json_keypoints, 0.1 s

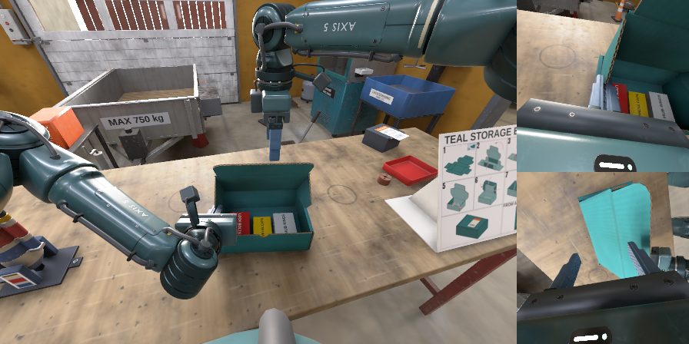R 507 1 261, 0 -1 -100, -100 -10 0, 80. L 435 127 113, 89 8 -45, 8 -100 -1, 2. Base. Head 4 38. Camera 115 6 486, 79 5 -61, 7 -100 0
{"right": {"points": [507.2, 3.0, 381.0, 556.8, 6.1, 260.9, 457.2, -3.5, 261.1]}, "left": {"points": [328.7, 118.0, 167.4, 436.3, 116.5, 113.1, 434.4, 138.3, 113.2]}, "base": [0.0, 0.0, 0.000], "head": [0.069, 0.662]}

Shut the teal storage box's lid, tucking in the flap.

{"right": {"points": [501.1, 3.7, 362.6, 543.0, 6.7, 239.5, 443.6, -3.7, 246.2]}, "left": {"points": [329.3, 118.9, 167.2, 436.4, 118.3, 112.1, 434.6, 138.3, 112.1]}, "base": [0.0, 0.2, 0.000]}
